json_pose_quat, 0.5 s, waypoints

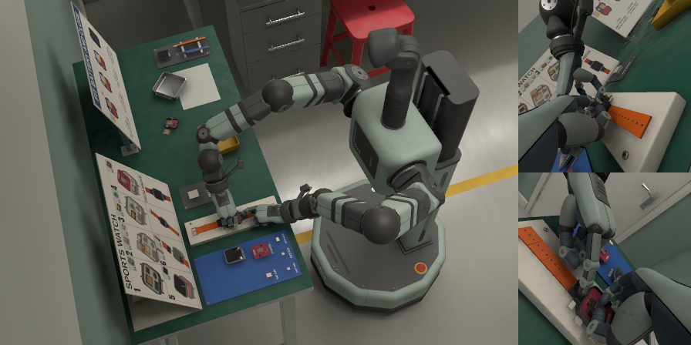R 554 10 23, 0 7 -100, 7 100 7, 3, tips 14 27 90, 16 47 92, 5 36 59, -8 35 53. L 481 40 10, 32 -16 -93, -83 42 -36, 0, tips 28 -65 79, 24 -92 102, 5 -34 53, -9 -32 49. Base. Camera 702 841 1647, -15 -50 -85, -92 38 -6
{"right": {"position": [0.554, 0.010, 0.023], "rotation": [0.001, 0.033, 0.999, 0.037], "gripper": 0.003, "thumb": [0.014, 0.027, 0.090], "index": [0.016, 0.047, 0.092], "middle": [0.005, 0.036, 0.059], "ring": [-0.008, 0.035, 0.053]}, "left": {"position": [0.481, 0.040, 0.010], "rotation": [0.095, -0.517, 0.836, -0.157], "gripper": 0.000, "thumb": [0.028, -0.065, 0.079], "index": [0.024, -0.092, 0.102], "middle": [0.005, -0.034, 0.053], "ring": [-0.009, -0.032, 0.049]}, "base": [0.000, 0.000, 0.000]}

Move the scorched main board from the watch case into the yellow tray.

{"right": {"position": [0.556, 0.009, 0.023], "rotation": [-0.001, 0.033, 0.999, 0.038], "gripper": 0.013, "thumb": [0.014, 0.021, 0.090], "index": [0.015, 0.056, 0.092], "middle": [0.005, 0.036, 0.061], "ring": [-0.008, 0.034, 0.055]}, "left": {"position": [0.487, 0.043, -0.004], "rotation": [0.085, -0.527, 0.836, -0.127], "thumb": [0.028, -0.065, 0.080], "index": [0.020, -0.093, 0.102], "ring": [-0.009, -0.032, 0.050]}}
